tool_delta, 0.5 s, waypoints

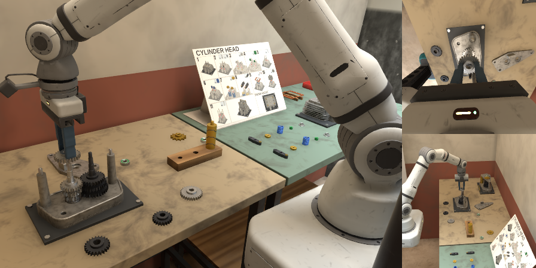R -262 338 619, 0 100 0, -64 0 77, 26. Base. Camera 496, 2 42 91, 100 -6 0

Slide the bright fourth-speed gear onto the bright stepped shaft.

R500500508500500500490
